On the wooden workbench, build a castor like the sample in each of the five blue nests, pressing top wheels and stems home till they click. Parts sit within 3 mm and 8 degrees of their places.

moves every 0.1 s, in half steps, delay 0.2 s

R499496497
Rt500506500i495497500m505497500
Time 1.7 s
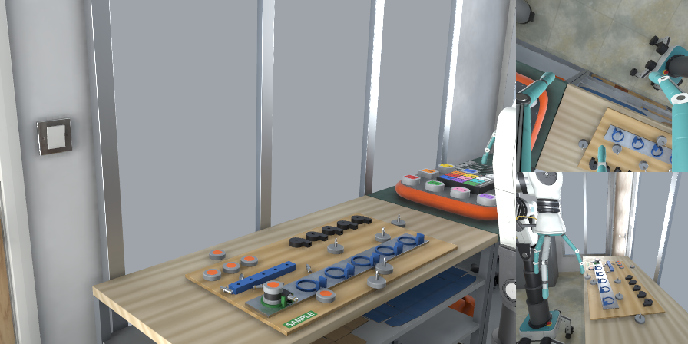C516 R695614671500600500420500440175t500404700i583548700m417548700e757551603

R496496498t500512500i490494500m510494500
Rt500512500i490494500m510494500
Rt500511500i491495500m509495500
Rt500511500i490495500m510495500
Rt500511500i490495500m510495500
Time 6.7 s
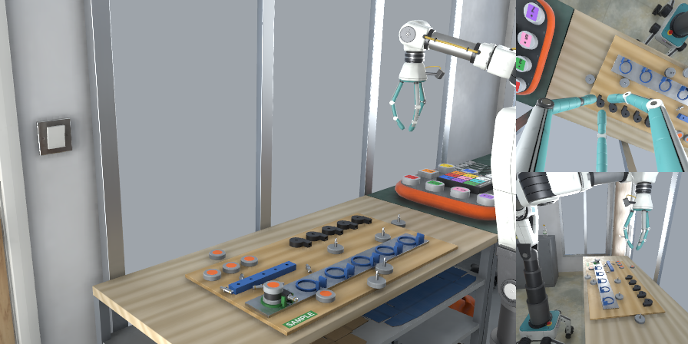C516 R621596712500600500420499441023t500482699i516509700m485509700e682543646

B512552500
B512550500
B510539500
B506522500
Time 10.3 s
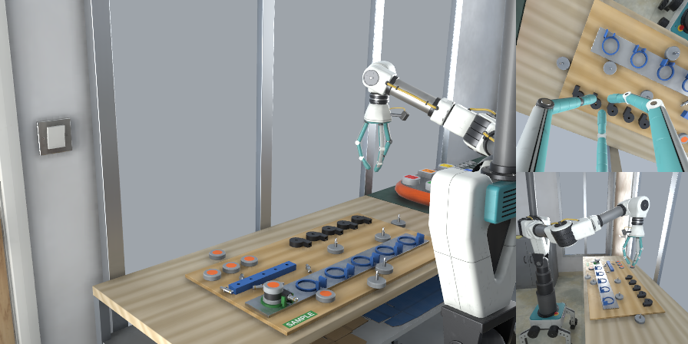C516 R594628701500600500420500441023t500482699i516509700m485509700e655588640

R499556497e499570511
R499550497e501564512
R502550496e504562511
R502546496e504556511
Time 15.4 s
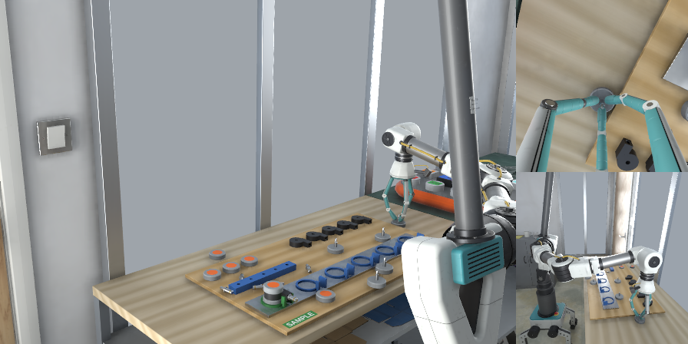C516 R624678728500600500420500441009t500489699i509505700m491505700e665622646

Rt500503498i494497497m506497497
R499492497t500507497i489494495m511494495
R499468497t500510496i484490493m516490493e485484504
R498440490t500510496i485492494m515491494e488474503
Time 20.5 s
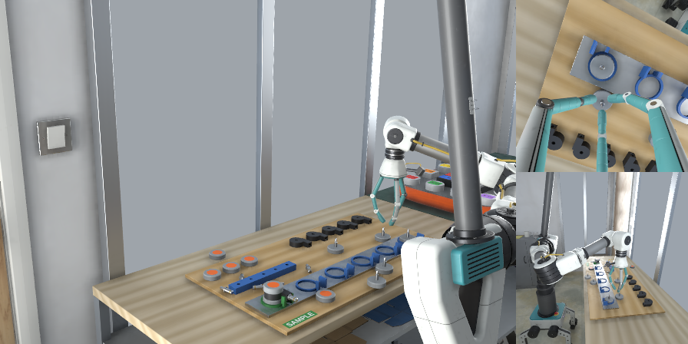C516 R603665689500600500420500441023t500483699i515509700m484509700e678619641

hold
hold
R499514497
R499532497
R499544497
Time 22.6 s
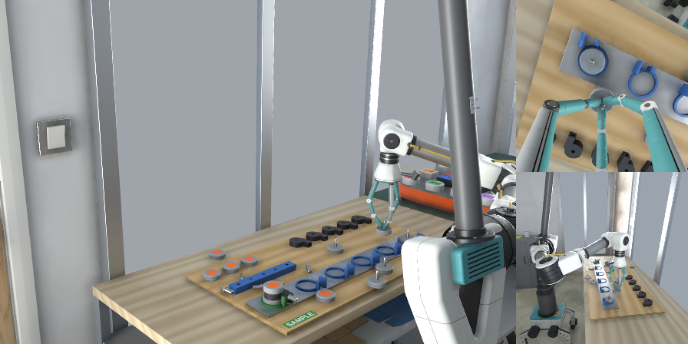C516 R601666680500600501420500441004t500492699i507504699m493504699e680620640

R489498405497500501500
R492498437
R495498467
hold
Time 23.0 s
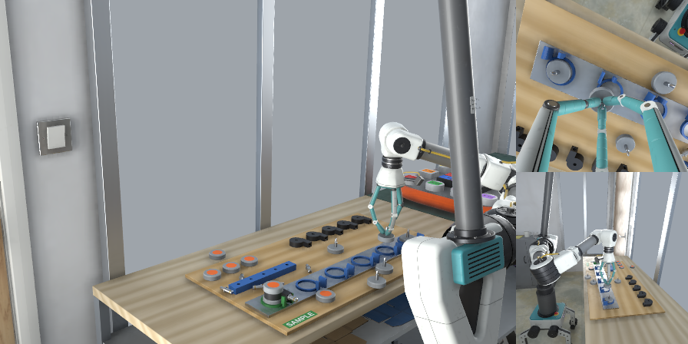C516 R599666663500600501420500441004t500492699i507504699m493504699e684620638

hold
hold
R501504498497500503500
R501514498494500504500
R501524498496500505500
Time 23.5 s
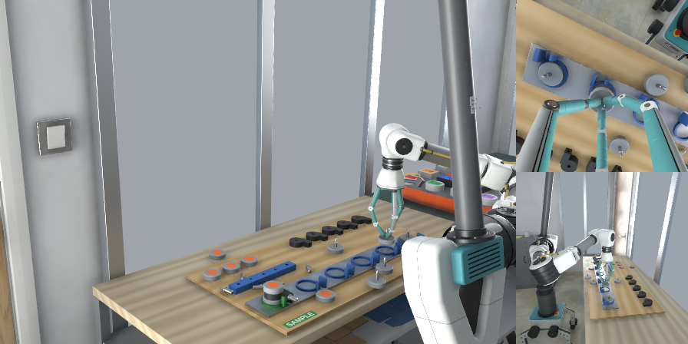C516 R599666662499600500420499441004t500492699i507504699m493504699e684620638

R501532498
R500530496e511508494
R500526496e509502495
hold
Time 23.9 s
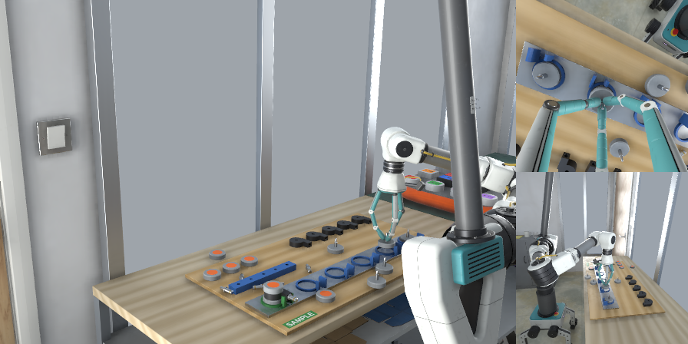C516 R599671662497600498420496441004t500492699i507504699m493504699e686621637

hold
hold
R499498497
hold
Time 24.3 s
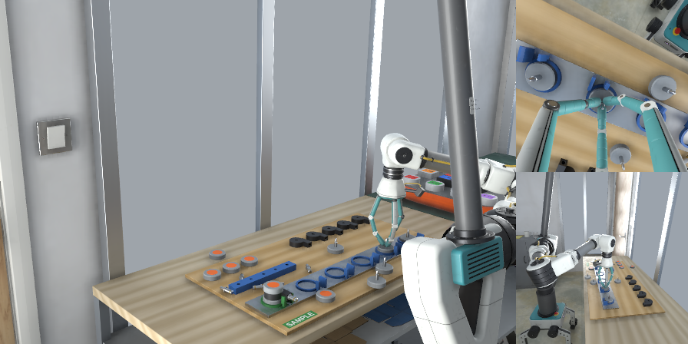C516 R599673662497600498420496441004t500492699i507504699m493504699e686621637

hold
Rt500504498i492497497m507496497
R499494497t500500499i500500501m500500501
Rt500499500i501500500m499500500
Rt500499500i501501500m499501500
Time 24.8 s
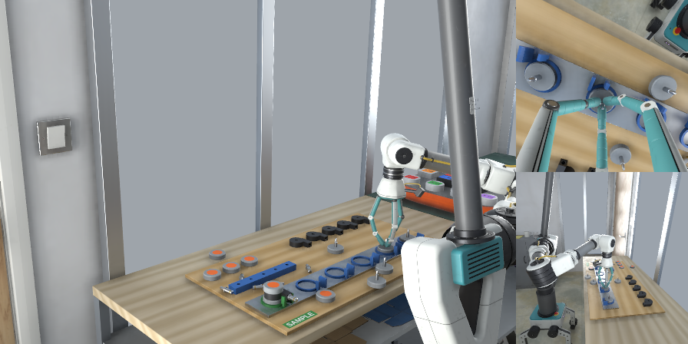C516 R599674662497600498420496441005t500491698i508504700m492504699e686621637

Rt500498500i502501499m499501499
R501488498t500497500i502501499m498501499
R499462497t500493501i506504500m494503500
R498436490500498500500m494503500
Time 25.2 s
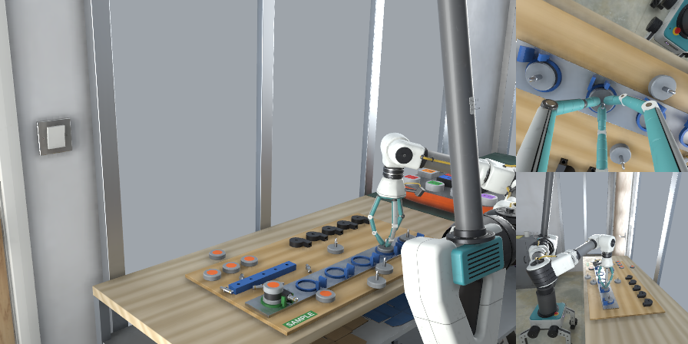C516 R599673662497600498420496441011t500488698i510506699m490506699e686621637

R488436455496486500500
R480456416492474498500
R472478385489462499500t500499500
R470492376487460499500
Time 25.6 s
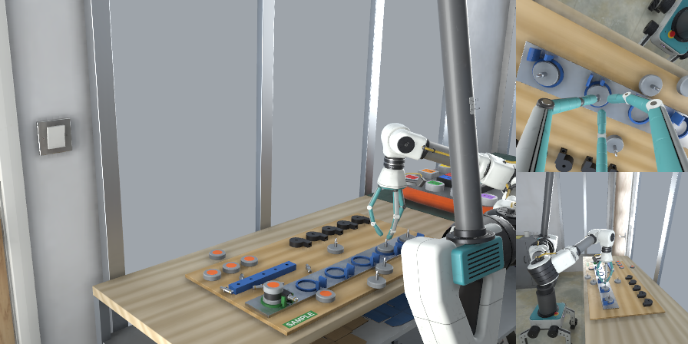C516 R597664656497600496424495436022t500483699i515509700m485508699e684618638

R471504383489464499500
R476512400489472499500
R484512435
hold
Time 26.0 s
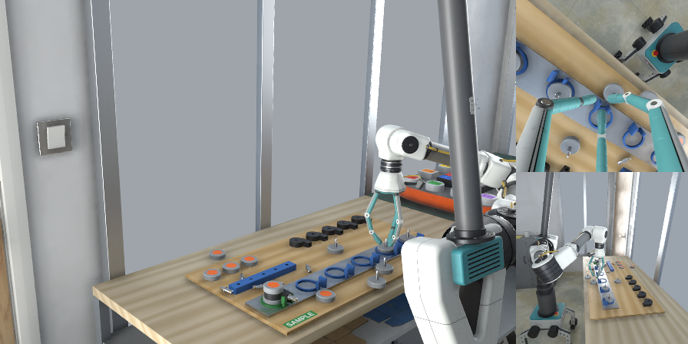C516 R592665635500599489440491420023t500482699i515509700m484509699e680618640

R497500488
Re506496496
hold
hold
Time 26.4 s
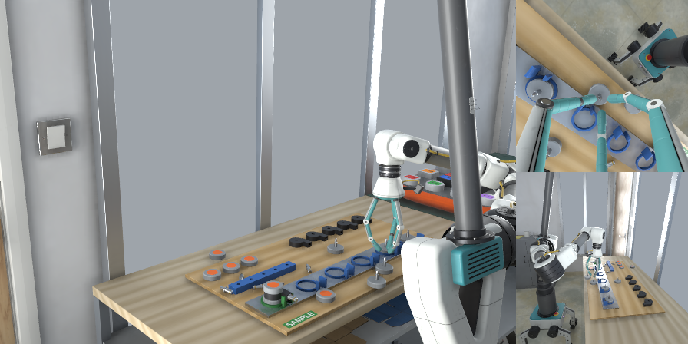C516 R592665632500599488441490420023t500482699i515509700m484509699e680618640

hold
hold
R498514499502498501500
R498532499
R499544497
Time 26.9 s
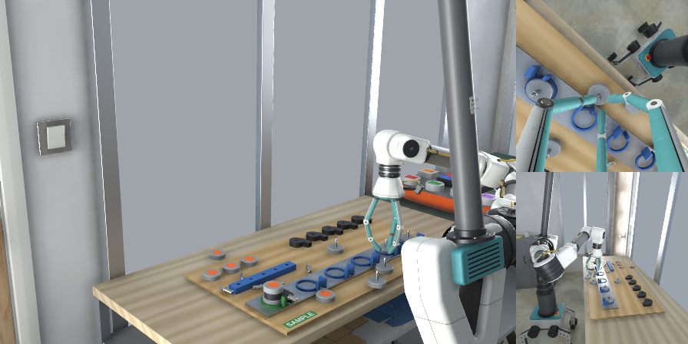C516 R592665632500599487441490420023t500482699i515509700m484509699e680618640

R499546497t500502500i497498500m502499500
R499536497t500505500i495497500m504498500
R499528497
Rt500505500i495497500m504498500
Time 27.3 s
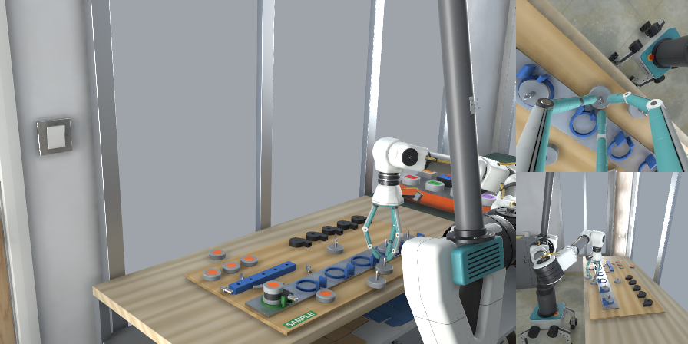C516 R591673632500599488442490419018t500484699i513508700m486508699e681621640

Rt500505500i495497500m504498500
Rt500505500i495497500m504498500
Rt500505500i495497500m504498500
Rt500501500i498498499m501499500
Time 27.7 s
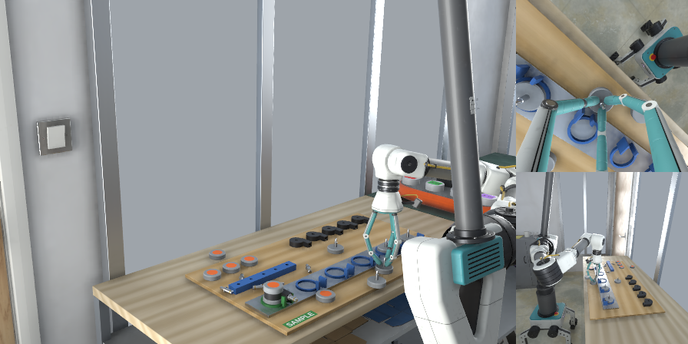C516 R591676632499599488442490419008t500490699i508505700m490505699e681621639

R501494498t500505498i493495496m507496497
R499474497t500509496i487493494m512493495
R498448499t500511495i485492493m514492494
R487424505i486492494
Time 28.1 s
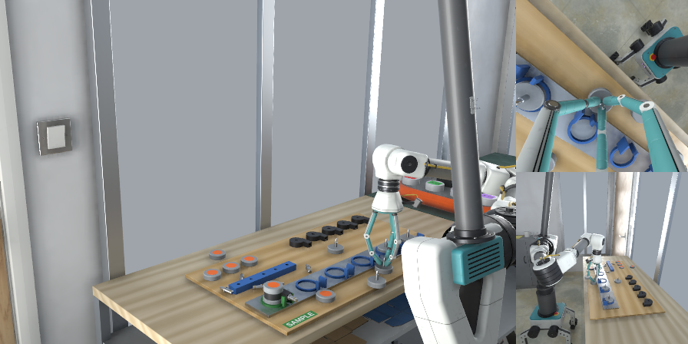C516 R591675632499599488442490419005t500491699i507504699m491505699e681621639

R473416516
R449436534t500509497e445476523
R432468548e433486526
R432506548e443500522
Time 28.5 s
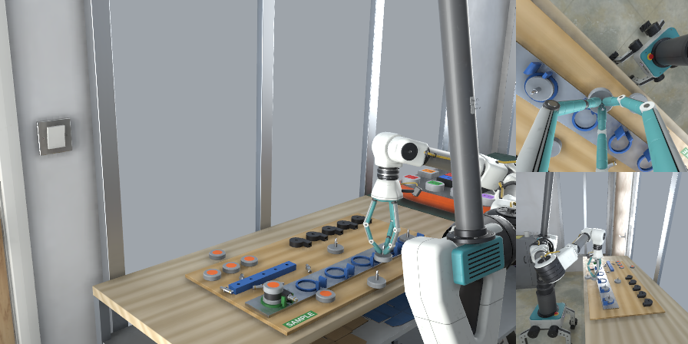C516 R588662635499599488442490419004t500492698i506504699m492505699e675617642

R445528538500502500500
R468528521
R486516507
hold
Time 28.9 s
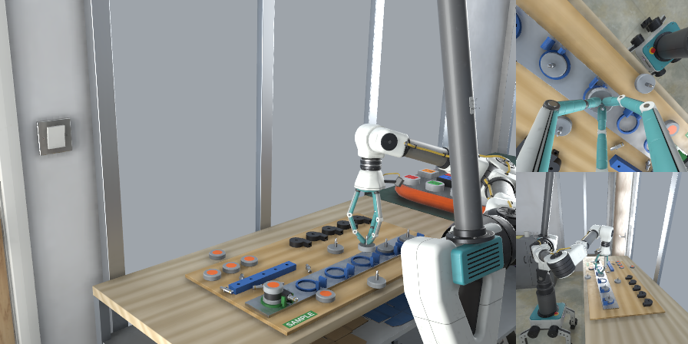C516 R578664642500599487442490420004t500492699i506504699m492505699e666617645

hold
hold
R502504496503500503500
R503512495506500507500
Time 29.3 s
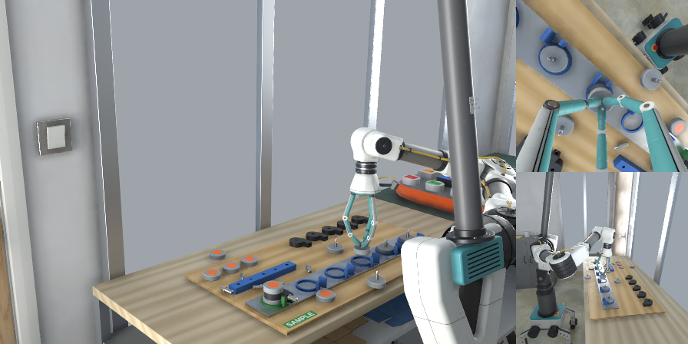C516 R577666643499599488441490420004t500492699i506504699m492505699e666618645

R505524494506500507500
R503532495
R500534496
R499528497
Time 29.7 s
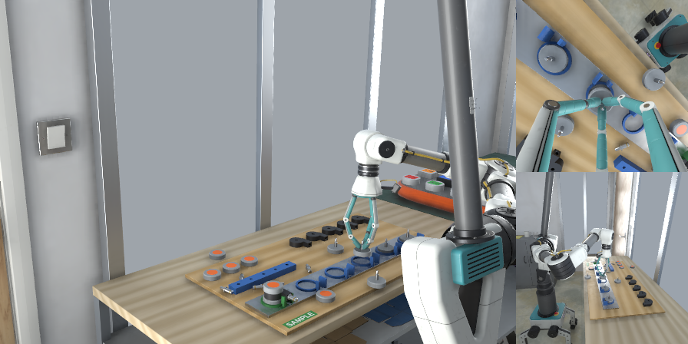C516 R578669643496599490442490420004t500492699i506504699m492505699e669619644

hold
hold
hold
hold
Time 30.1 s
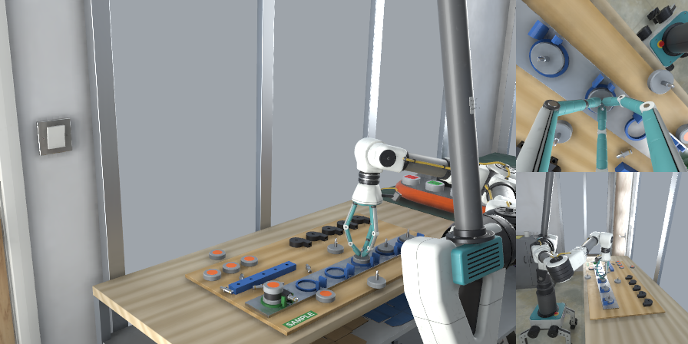C516 R578673642496599490442490419004t500492699i506504699m492505699e670621644

Rt500504498i493496497m507496497
R499496497t500499500i500500501m500500501
Ri501500500m499500500
Rt500499500i501501500m499501500
R499494497t500498500i502501499m498501499
R499488497t500497500i502501500m498501500
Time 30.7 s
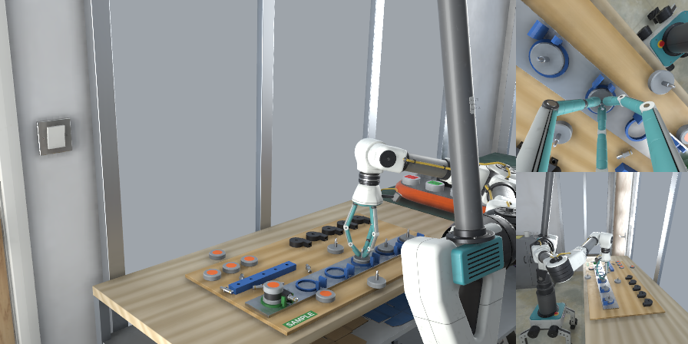C516 R578673642496599490442490420007t500490699i508505700m490505700e670621644

R499464497t500493500i507504500m494503500
R497440503m496503500
R478440529505498498500m497502500
R455456559508498497500t500499501
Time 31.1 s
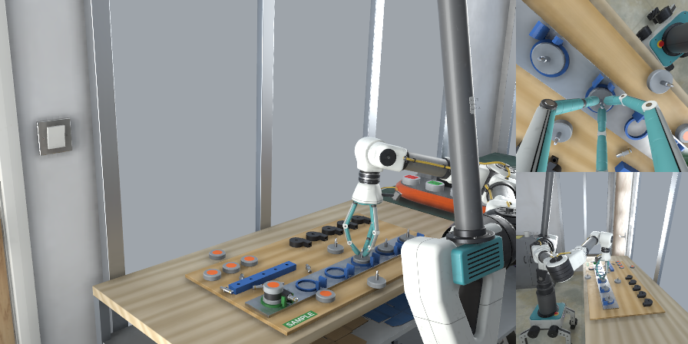C516 R577669643496599490442490420020t500484699i513508700m485508699e669620644

R434478584511498494500e420486520
R428492594513500495500e422478517
R433502588513500495500e433472511
R446510574511500496500
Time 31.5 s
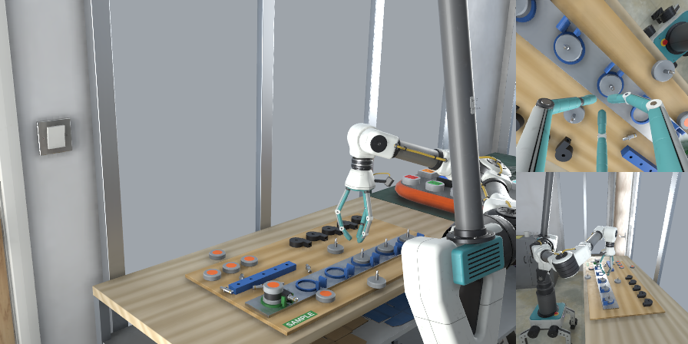C516 R568664655498600495442495419022t500482700i515509700m485509699e657616647

R466510548
R484504521504500500500
hold
hold
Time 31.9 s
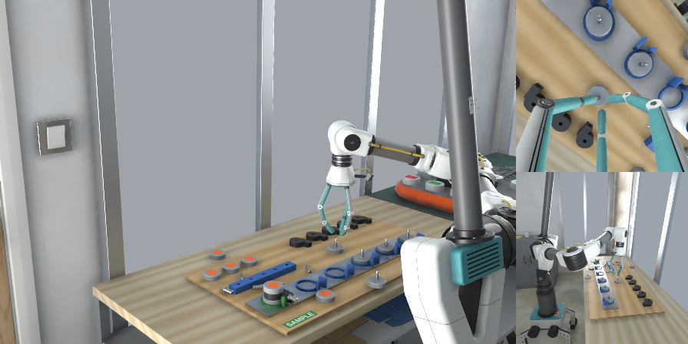C516 R561666666500600499442499418022t500483700i515509700m485509699e649614648

hold
R501498498
hold
hold
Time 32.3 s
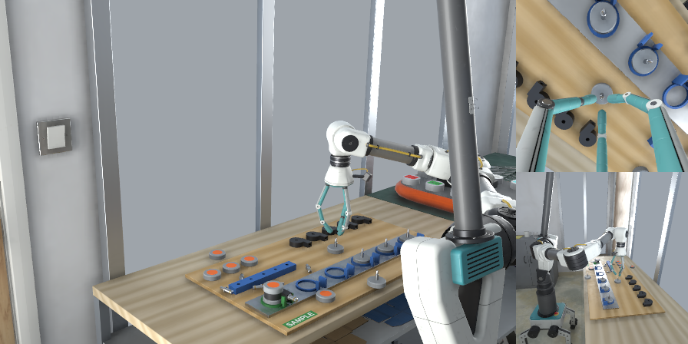C516 R561665666500600500442500418022t500483700i515509700m485509699e649614648

hold
R502498496
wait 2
R499498497
hold
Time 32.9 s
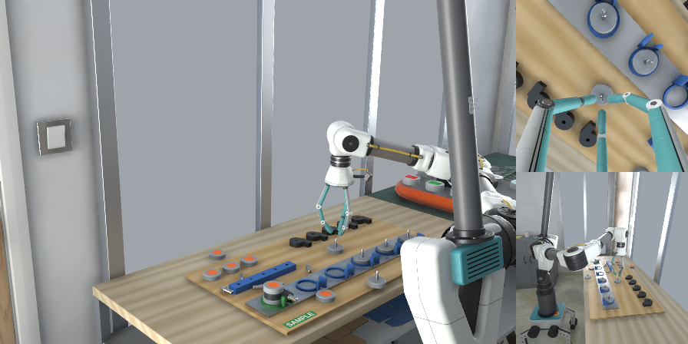C516 R562665666500600500442500418022t500483700i515509700m485509699e650614648

hold
R497514497
R497530497501502498500
R497542497
R496544498t500504500i497498500m502499500
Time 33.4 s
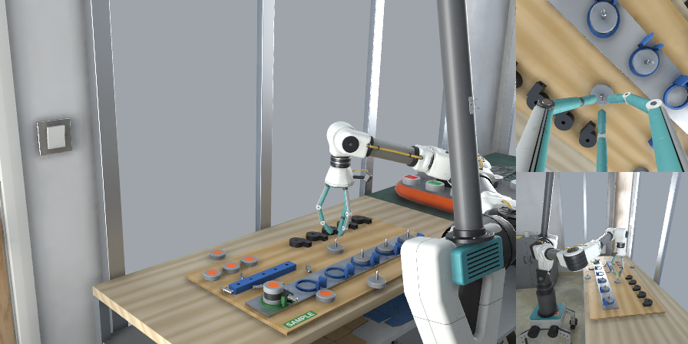C516 R561668666500600500442500419022t500483700i515509700m485509699e650615648

R499534497t500506500i495497500m504498500
R499526497t500506500
Rt500506500i495497500m504498500
Rt500506500i495497500m504497500
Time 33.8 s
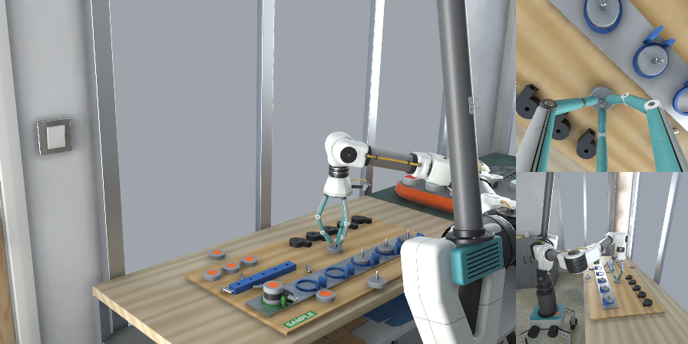C516 R561674666501600500441500419013t500488700i511506700m488507699e650618649

Rt500506500i495497500m504497500
Rt500501499i499499499m504497500
Rt500504499i496497498m503498499
R500494496t500508496i490494495m508495496
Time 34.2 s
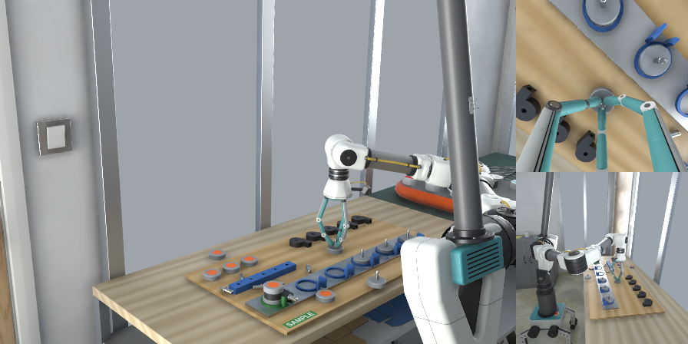C516 R561675666500600500442500419006t500492700i509505700m491505700e650619649

R500466496t500512496i486492495m511494495
R500438487t500509497i489493496m509495496e496472498
R494436451m510495496e496472498
R488454411e496476498
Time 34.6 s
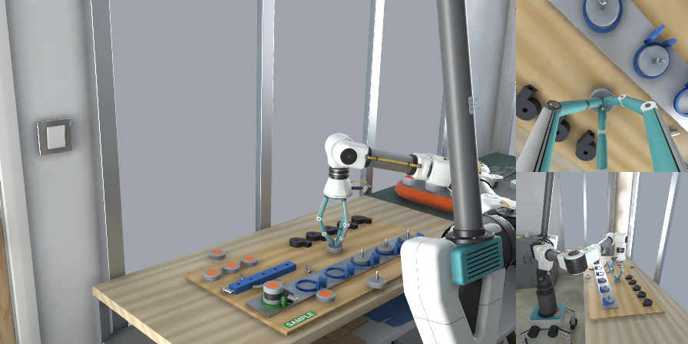C516 R561671666500600500441500419004t500493699i507505700m492505699e650617649

R484478378e494486499
R482490368
R482494364
R484498364
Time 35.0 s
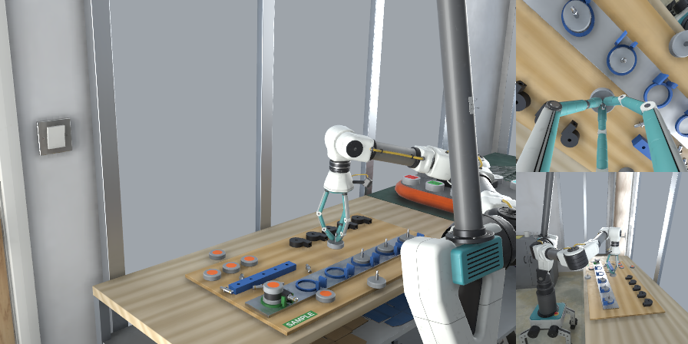C516 R559666649500600501442501419004t500493700i507505700m492505699e648613648

R485498376
R488498393497498501500t500508497i489492495m510494496
R492496428
hold
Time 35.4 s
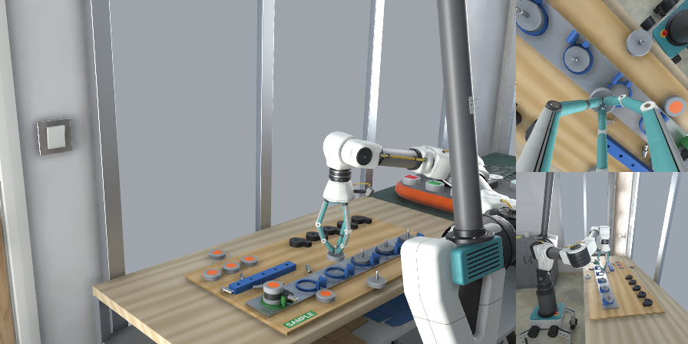C516 R556666628500600501442501419004t500493700i507505700m492505699e643611649

hold
hold
hold
hold
hold
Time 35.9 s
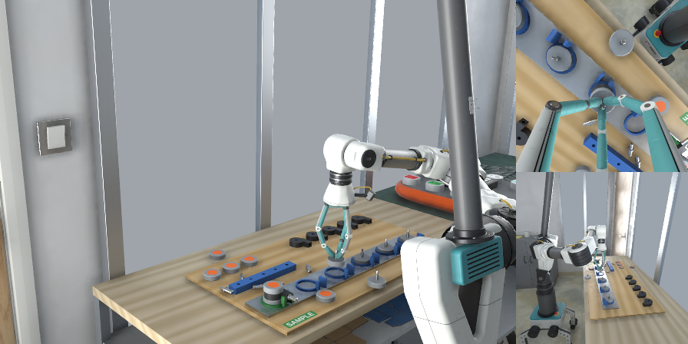C516 R556666623500600500442500418004t500493700i507505700m492505699e642611649

R499498497
R497498497
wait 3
R503506499
R504516500498500499500
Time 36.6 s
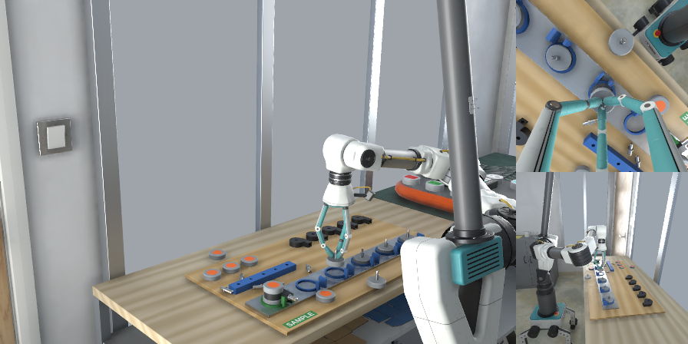C516 R556666623500600500442500418004t500493700i507505700m492505699e642611649

R504528500e513514501
R503532499
R501530498
R499524497
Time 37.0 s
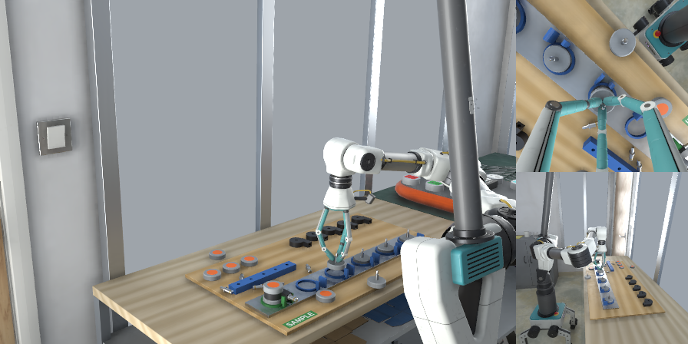C516 R556670623500600499442499418004t500493700i507505700m492505699e643613649

R499514497
R499506497
hold
hold
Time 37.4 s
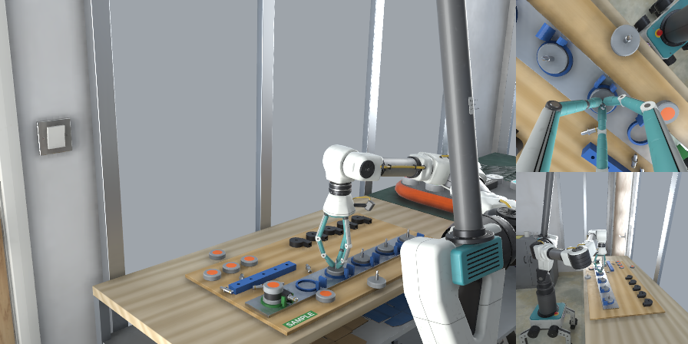C516 R556673624500600499442499418004t500493700i507505700m492505699e643615649

hold
Rt500504499i494496498m505497498
R499496497t500499500i500500501m500500501
Ri501500500m499501500
Rt500498500i501501500m499501500
R501496498t500498500i502501499m498501499
R502490496t500497500i502501500m498501500
R502468496t500491500i507504500m493504500
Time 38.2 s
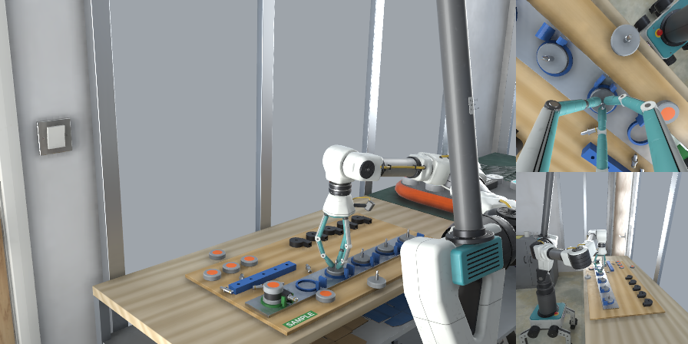C516 R556673623500600499442499418009t500491700i509506700m490506700e643615649

R503446495i506503500m495503500
R521442488495492496500m497502500
R542452476491482491500
R565474469485474489500
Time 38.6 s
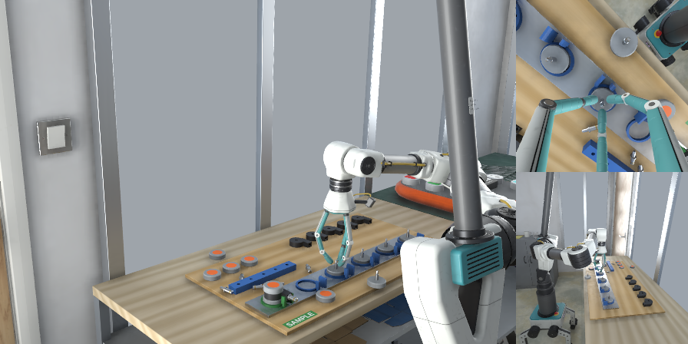C516 R557667623501600498443499418024t500482700i516509700m484509700e643611649

R574486464482470487500
R579496462480470486500e545504494
R578498461480470486500e545504494
R572506463484474488500
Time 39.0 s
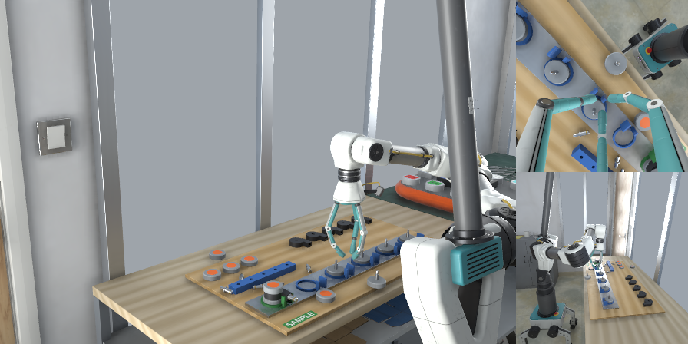C516 R568664618507599491455495411024t500482700i516509700m485509700e650611648

R562512467486480491500
R540512476
R519506487
hold
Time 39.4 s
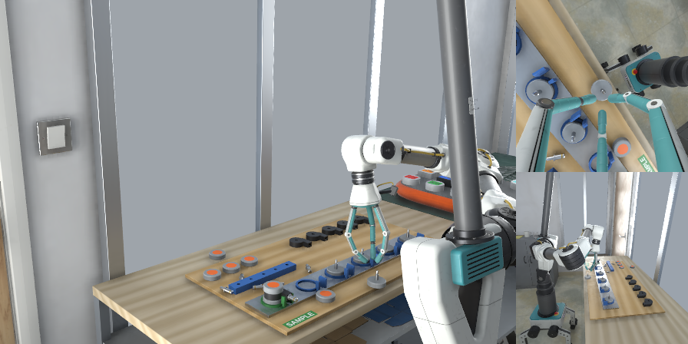C516 R581665612515597483468488406024t500482700i516509700m485509700e656612647

hold
hold
R499514497
R499530497501498498500
R499544497
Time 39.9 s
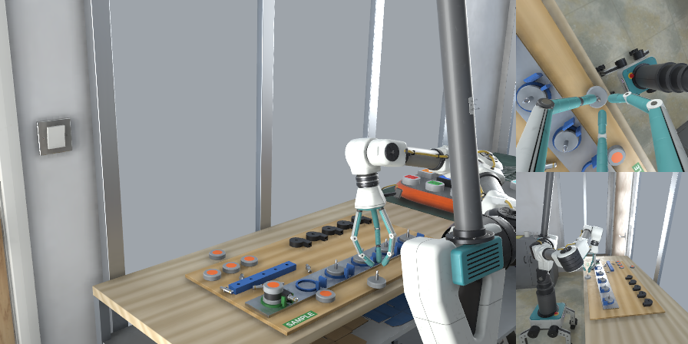C516 R582666611516597482468488406024t500482700i516509700m485509700e657613647

R498544499t500504500i497498500m502498500
R498536499500500500500t500506500i495497500m504497500
R499526497t500506500i495497500m504497500
Rt500506500i495497500m505497500
